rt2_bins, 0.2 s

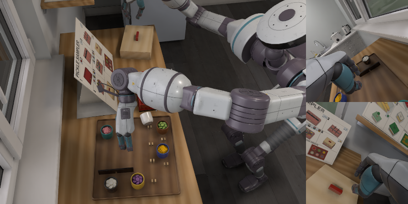R 541 -670 169, 6 -3 -100, 88 -48 7, 27, tips 22 34 153, 30 82 155, 6 82 154. L 862 40 115, 2 8 -100, -33 -94 -9, 20, tips 21 -38 153, 30 -78 155, 5 -78 155. Base. Camera 1027 670 1102, -27 -59 -76, -91 41 0

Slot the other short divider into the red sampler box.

0 128 128 128 128 128 128 195 128 128 128 128 128 128 128 128 128 147 156 121 129 127 126 210 128 128 128 128 128 128 128 128 128 128 128 128
